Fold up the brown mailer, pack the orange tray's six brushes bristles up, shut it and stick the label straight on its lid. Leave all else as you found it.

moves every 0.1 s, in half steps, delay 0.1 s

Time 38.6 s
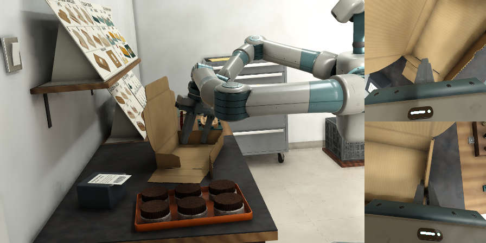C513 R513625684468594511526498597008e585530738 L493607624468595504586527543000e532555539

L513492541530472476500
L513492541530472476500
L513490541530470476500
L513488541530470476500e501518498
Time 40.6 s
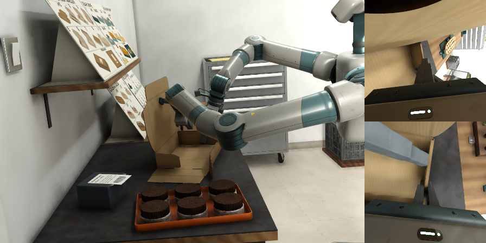C513 R513625684468594511526498597009e585531738 L501608687517565574517424563000e534584567

L501498498502500501500
hold
hold
R501500498504500500507 L503508499
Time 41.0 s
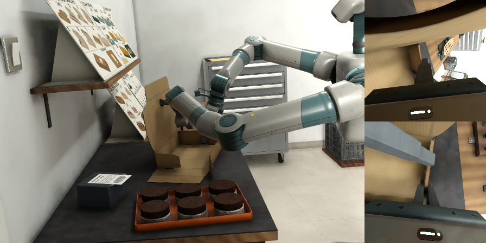C513 R513625684468594511526498597008e585531738 L501608688517564575517423562000e534584567

R500500496502500501500 L503518499
R500502496 L503526499
R500502496500500500507 L503528499
R502502496 L501532498
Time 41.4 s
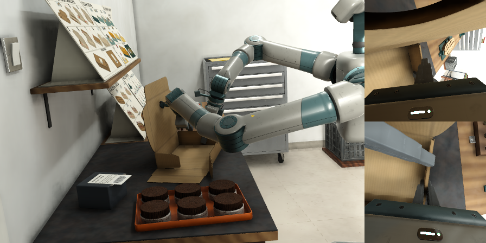C513 R513626684467594511526498597009e585531738 L501610688517564575517423562000e535586567

R502506496 L501542498
R502508496503500499500 L501552498
L503560499
R502508496503500499507 L502558501
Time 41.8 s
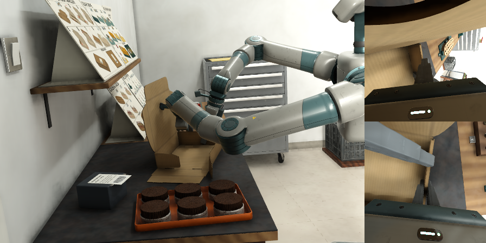C513 R513626684467594511526498596010e585532738 L501611688517562577517421560000e535588567

hold
hold
hold
hold
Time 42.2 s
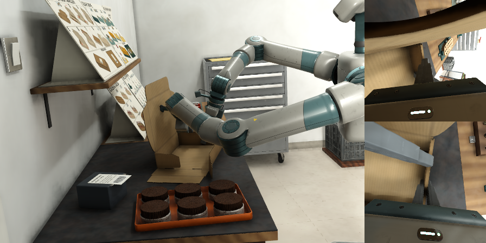C513 R513626684467594511526498596009e585532738 L501612687517561578516421559000e535589567

hold
R500506496498500499490 L503512488
R501504498496500500500 L501478472
L502456442483498508500
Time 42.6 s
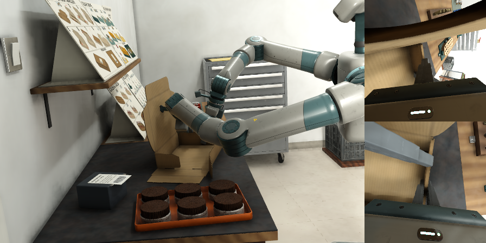C513 R513626684467594511526498596009e585532738 L500612686517562577516421560000e535589565

R503502503 L502434416479496513500e480436437
R506502507 L503444383472496514500e482430416
R505502509 L506464367470496513500e488438407
R506502511 L507476359470496513500e494446404
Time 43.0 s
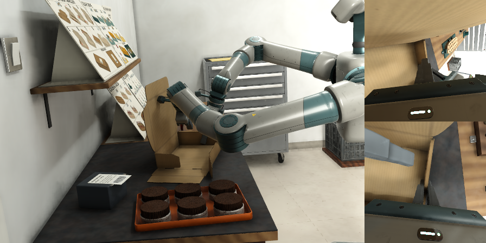C513 R513626684466594509526500597009e586532740 L501604672511572569519431570000e532578552

R506502511 L509482355468498512500
R506502511 L516488354467498512500
R505502513 L522496355463500510500
R505502513 L530504356460502507500
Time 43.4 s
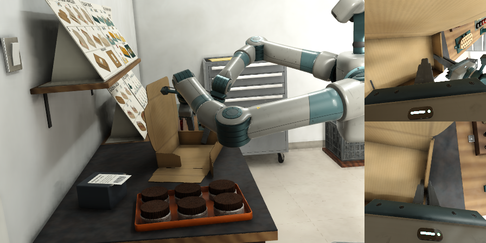C513 R514626686466594509526500597009e587532741 L502602647504584554522446581000e533570535

R504502515 L537508357458504506500
R505502513 L545514358456504505500
R505502513 L549514358456504505500e515464441
R505502509 L558516362455502502500e517466442
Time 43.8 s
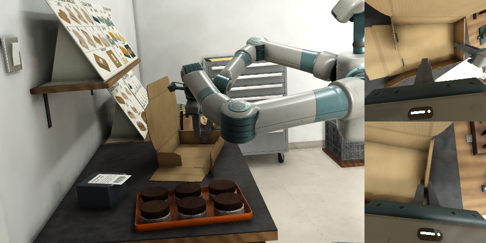C513 R514626688466594509526500597009e588532743 L508603626501593536524465590000e535566526

R504502506 L565518367458502501500e518468444
L568528379459502499500e517482457
R503502503 L564540395461502498500e513482464
L552562422472502499500e512488468
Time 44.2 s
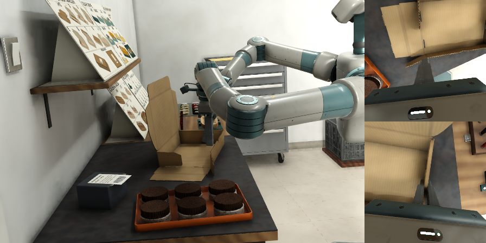C513 R515626689466594509526500597009e589533743 L518606603499599513526488596000e538561515

L533582449
L487568475495500498500
L444542493
L412516507
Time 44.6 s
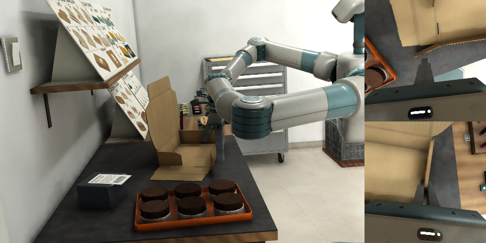C513 R515626689466594509526500597009e589532743 L522619593500600501526499597000e540562510

L404506519
L409502539
L418504558
L436506581e470496594
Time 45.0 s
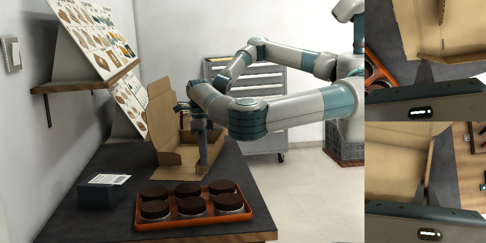C513 R515626689466594510527500596009e589532743 L506621596501600500526499597000e537563520

L457512597
L484516602
L507518599
L530520587
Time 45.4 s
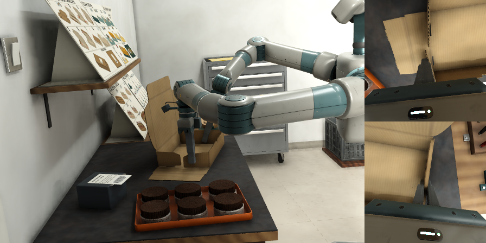C513 R515626689466594510527500596009e589532743 L499622610501600500526500597000e533562533

L545520577
L557516560
L563510545
L560504528
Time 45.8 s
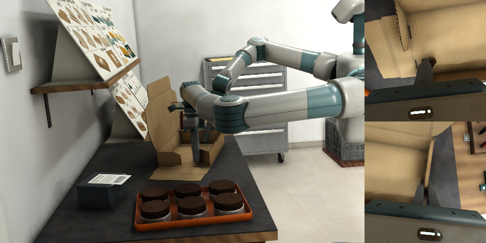C513 R515626690466594510527500596009e589532743 L505626624500600500526500597000e531565543

L551504518
L534504508
L518496504
L503460503e498470510
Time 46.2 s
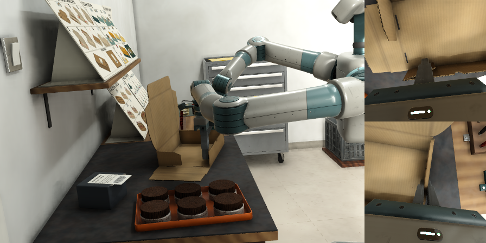C513 R515626690467594510527500596009e589533743 L514626628500600500526500596000e531566545

L491416500e497448512
L478392490e499436502
L471402472
L457428448
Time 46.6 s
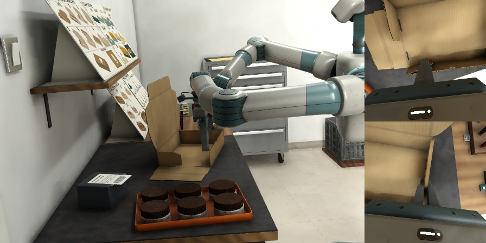C513 R515626690467594509526500596009e589532743 L513616629500600500526500597000e531559546

L445454426
L436476407
L433490394
L431498389
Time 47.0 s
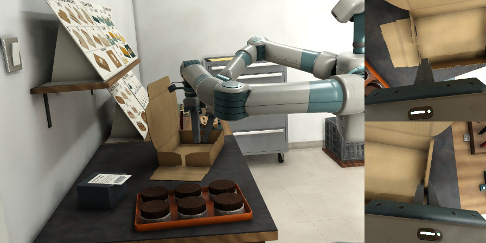C513 R515626689466594509526500596009e589532743 L503606615500600501526499597000e533554535

L432504387e514502432
L438514388e518504434
L445524386
L456542387
